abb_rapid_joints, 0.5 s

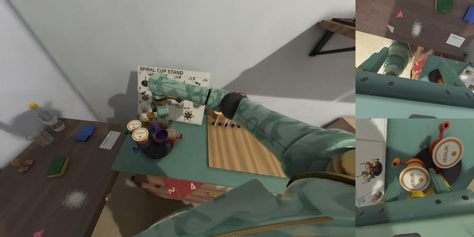R joints 71 18 -70 75 104 -117 7, 533 -103 111, 0 0 -100, -100 10 0, 60. L joints 112 78 -83 116 -130 141 -131, 361 387 346, 0 0 -100, 89 -45 0, 110. Torso joints 381. Base. Camera 125 -28 576, 62 -24 -75, -36 -93 0
T_ROB_R: MoveAbsJ [71.0,18.2,-69.9,75.3,104.2,-117.0,6.5], vmax, fine, tool0;
T_ROB_R: g_MoveTo 60.1;
T_ROB_L: MoveAbsJ [112.3,78.3,-83.1,116.4,-130.2,140.9,-130.9], vmax, fine, tool0;
T_ROB_L: g_MoveTo 110.0;
Set_torso [381.1];
Set_base [0.0,0.0,0.0];

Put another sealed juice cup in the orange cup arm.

T_ROB_R: MoveAbsJ [70.7,18.0,-69.8,74.8,103.7,-116.6,6.1], vmax, fine, tool0;
T_ROB_R: g_MoveTo 73.1;
Set_base [0.1,0.0,0.0];
